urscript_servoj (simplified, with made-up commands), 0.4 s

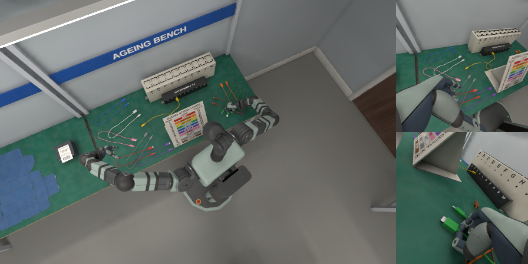R joints 155 117 3 85 45 -14 -131, 327 -414 798, -10 22 -97, 89 45 1, 0, tips 15 32 90, 16 45 91, 6 38 53, -9 35 48. L joints 143 48 -8 69 -5 -78 -16, 450 419 1146, -54 -60 -59, -81 18 55, 60, tips 12 11 103, 13 -88 104, 5 -37 62, -8 -34 55. Torso joints 833. Base. Camera -61 247 2523, 22 -20 -95, -61 -79 2
right: servoj([2.7056, 2.0453, 0.0486, 1.4774, 0.7795, -0.2381, -2.2887])
right: rq_move(255)
right: set_thumb([0.015, 0.032, 0.090])
right: set_index([0.016, 0.045, 0.091])
right: set_middle([0.006, 0.038, 0.053])
right: set_ring([-0.009, 0.035, 0.048])
left: servoj([2.4941, 0.8359, -0.1351, 1.2092, -0.0811, -1.3626, -0.2784])
left: rq_move(64)
left: set_thumb([0.012, 0.011, 0.103])
left: set_index([0.013, -0.088, 0.104])
left: set_middle([0.005, -0.037, 0.062])
left: set_ring([-0.008, -0.034, 0.055])
set_torso([0.833])
set_base([0.000, 0.000, 0.0000])

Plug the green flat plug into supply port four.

right: servoj([2.6048, 2.0055, 0.1535, 1.5601, 0.7813, -0.2382, -2.2265])
right: set_thumb([0.016, 0.041, 0.085])
right: set_index([0.018, 0.036, 0.086])
right: set_ring([-0.009, 0.036, 0.047])
left: rq_move(65)
left: set_thumb([0.012, 0.010, 0.103])
left: set_index([0.012, -0.089, 0.104])
set_base([0.000, 0.000, -0.0001])
